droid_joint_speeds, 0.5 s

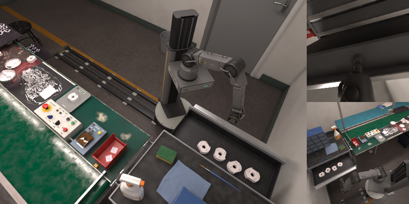R joints -25 61 2 97 -101 88 159, 597 54 112, 60 -80 0, 80 60 0, 0. Torso joints 467. Base. Camera 1000 -595 1192, -56 19 -80, 28 96 4

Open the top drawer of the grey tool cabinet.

[-0.22, -0.01, 0.14, 0.04, 0.23, 0.22, 0.02, 1.00, 0.000, 0.000, 0.000, 0.000]
